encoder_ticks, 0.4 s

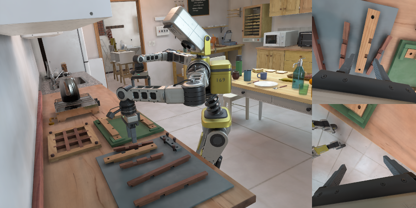R joints 99 44 -93 95 97 -93 -33, 471 -200 150, 0 0 -100, 100 -9 0, 110. L joints 74 93 -75 108 -89 89 50, 339 465 97, 0 0 -100, 57 -82 0, 55. Torso joints 450. Base. Camera 4 1318 544, 23 -92 -32, -97 -21 -10
3179,2543,993,3130,3152,989,1669,110,2893,3105,1200,3276,1031,3066,2616,55,450,0,0,2048

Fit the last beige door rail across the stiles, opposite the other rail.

3178,2543,993,3129,3152,989,1669,110,2890,3097,1199,3261,1028,3064,2610,55,450,0,0,2048
